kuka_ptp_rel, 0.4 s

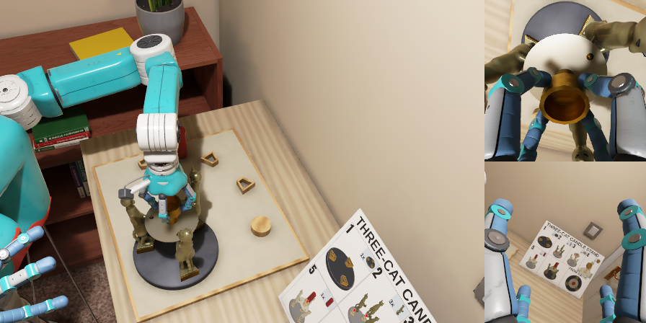R joints 60 68 -2 137 -109 62 -32, 404 -172 483, 74 67 -7, 63 -73 -25, 126, tips 0 -73 123, 72 0 123, 0 72 123, -72 0 123. L joints 85 56 -61 112 -80 98 -97, 411 178 193, 0 -1 -100, -99 -14 0, 43, tips 0 27 123, 28 0 123, 0 -29 123, -29 0 123. Torso joints 435. Base. Camera 674 -409 1024, -12 66 -74, 98 21 2

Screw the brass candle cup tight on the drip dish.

R: PTP_REL {A1 -0.12, A2 0.03, A3 0.10, A4 0.00, A5 0.05, A6 -0.04, A7 -0.06}
L: PTP_REL {A1 -0.93, A2 -0.59, A3 1.30, A4 -0.16, A5 -0.53, A6 1.07, A7 -34.62}
L: GRIP(28.7)
